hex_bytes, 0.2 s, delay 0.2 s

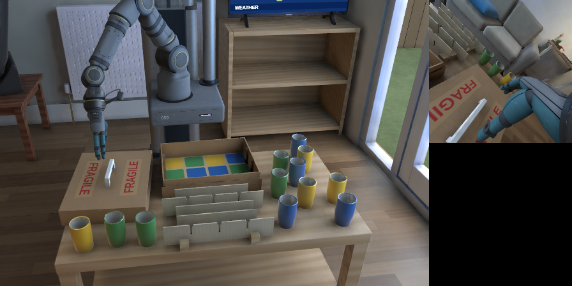R -346 624 1071, 1 100 7, 12 7 -99, 81, tips 13 -10 103, 18 89 104, 3 90 105. Base. Camera 1256, 0 49 87, 100 0 0

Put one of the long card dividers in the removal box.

A2A95C8398247C983E000800800800800800800800800800800800800
